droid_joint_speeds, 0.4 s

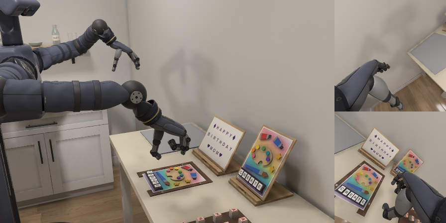R joints 32 93 -37 97 91 -47 3, 493 -528 123, 0 0 -100, 100 5 0, 39, tips 15 10 116, 15 84 116, 6 44 74, -10 40 66, -21 40 59. L joints 98 49 -71 120 72 -96 67, 498 168 280, 0 0 -100, -100 0 0, 96, tips 15 12 123, 21 -106 124, 4 -106 125, -13 -107 122, -28 -104 102. Torso joints 634. Camera 254 -1282 495, 28 91 -29, 95 -30 -4

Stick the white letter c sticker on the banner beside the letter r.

done
